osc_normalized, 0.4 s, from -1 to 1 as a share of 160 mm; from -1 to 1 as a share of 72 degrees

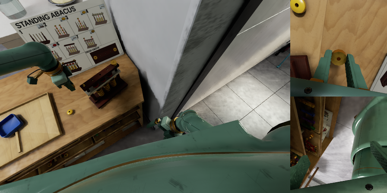R 238 -107 677, 9 56 -82, -63 -61 -48, 110. L 539 259 808, -1 0 -100, 96 28 -1, 26. Camera 139 -16 1323, 44 -11 -89, -25 -97 0

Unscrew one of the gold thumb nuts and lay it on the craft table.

[0.000, 0.000, 0.000, 0.000, 0.000, 0.000, -1.00, 0.041, 0.117, -0.210, 0.000, -0.003, -0.261, 1.00]
